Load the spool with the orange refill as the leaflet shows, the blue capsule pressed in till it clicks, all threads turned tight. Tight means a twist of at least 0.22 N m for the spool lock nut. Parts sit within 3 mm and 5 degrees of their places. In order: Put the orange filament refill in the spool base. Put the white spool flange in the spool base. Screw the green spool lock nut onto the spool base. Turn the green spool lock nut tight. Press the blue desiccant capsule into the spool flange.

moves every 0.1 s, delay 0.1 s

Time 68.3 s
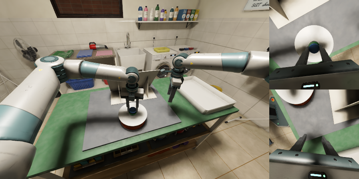C539 R562615370500600500519500598070e623532312 L497626349500600500600500495044e414545337

hold
hold
L499499498
hold
hold
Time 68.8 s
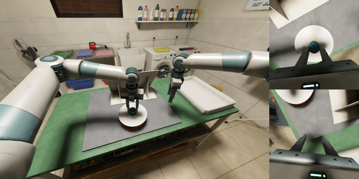C539 R562615369500600500519500598070e623532311 L497626349500600500600500495044e414545337

hold
L499499498500500500522
hold
hold
hold
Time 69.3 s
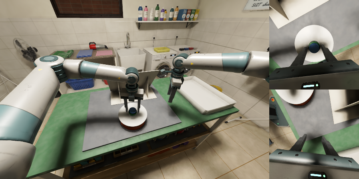C539 R562615369500600500519500598070e623532312 L497626349500600500600500495066e414545337

L500498499
L499495499
L498490497
L495481492
L491472484
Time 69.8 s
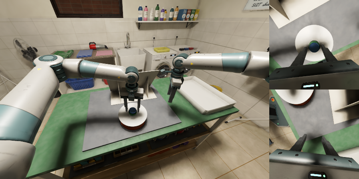C539 R562615369500600500519500598070e623532311 L496622347500600500600500495066e413544336

L486461473
L482455463
L479452457
L479456457e480470485
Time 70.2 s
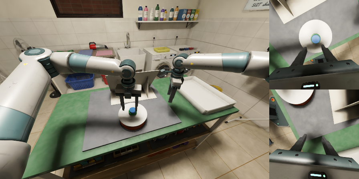C539 R562615369500600500519500598070e623532312 L491610337501600501600500495066e407535333

L481464462
L486473471
L491483482
hold
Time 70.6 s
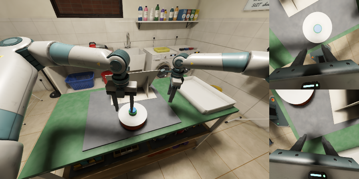C539 R562615370500600500519500598070e623532312 L486599327500600501600500495066e402527329

L498497496
hold
hold
L500499498
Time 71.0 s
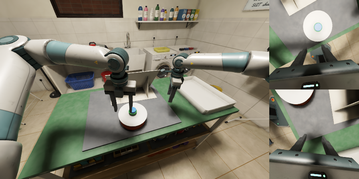C539 R562615369500600500519500598070e623532312 L486598326500600500600500495066e401527328

hold
hold
hold
hold
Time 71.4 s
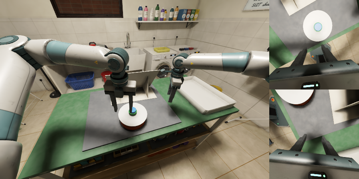C539 R562615369500600500519500598070e623532312 L486598326500600500600500495066e401527328

hold
hold
hold
hold
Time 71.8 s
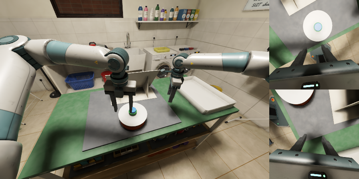C539 R562615369500600500519500598070e623532312 L486598326500600500600500495066e401527328

done
